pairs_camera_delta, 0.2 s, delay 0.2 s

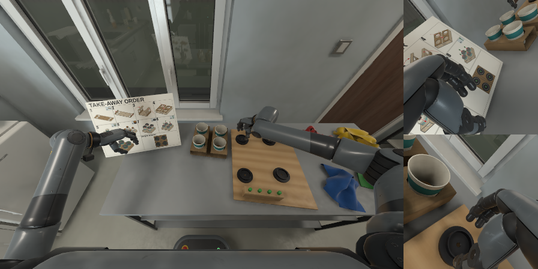R 239 -7 772, 2 70 71, -24 -69 69, 58, tips 17 10 124, 27 84 125, 6 85 125, -13 41 66. L -341 57 640, 21 54 81, -60 73 -33, 44, tips 17 -17 124, 26 -77 124, 6 -77 124, -15 -77 121. Base. Head 0 49. Camera 653, 0 -66 -75

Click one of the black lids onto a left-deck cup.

R: position x=+9 y=+8 z=+24 rotation rx=+3.0 ry=-1.4 rz=-0.1 grip=+2 thumb thumb_x=+1 thumb_y=-2 thumb_z=+0 index index_x=+0 index_y=+1 index_z=+0 middle middle_x=+0 middle_y=+1 middle_z=+0 ring ring_x=+0 ring_y=+0 ring_z=+0 | L: position x=+0 y=+0 z=+0 grip=+1 thumb thumb_x=+0 thumb_y=+0 thumb_z=+0 index index_x=+0 index_y=+1 index_z=+0 middle middle_x=+0 middle_y=+1 middle_z=+0 ring ring_x=+0 ring_y=+0 ring_z=+0 | base forward=+0 left=+0 turn_left=+0.0 | head pan=-0.1 tilt=+0.0
